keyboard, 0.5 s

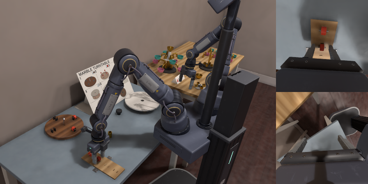R 391 820 1566, -6 100 -3, 43 0 -90, 110. L -132 936 930, 0 100 0, 56 0 83, 48. Base. Camera 963, 4 50 86, 100 -7 0

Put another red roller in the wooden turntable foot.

L> x40
